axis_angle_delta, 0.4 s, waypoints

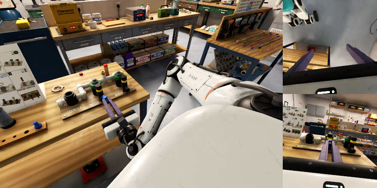R 493 -270 90, 96 -30 0, -30 -96 0, 11. L 345 440 338, 0 0 -100, 0 100 0, 128. Base. Head -50 42. Camera 124 -64 489, 48 -57 -67, -77 -64 0

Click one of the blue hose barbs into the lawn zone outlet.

right position: 1.5 -0.5 -5.3; rotation: 0.20 0.14 0.97 0.4; gripper: 0.0
left position: 0.0 0.0 0.0
base: 0.0 0.0 0.0
head: 0.1 0.0
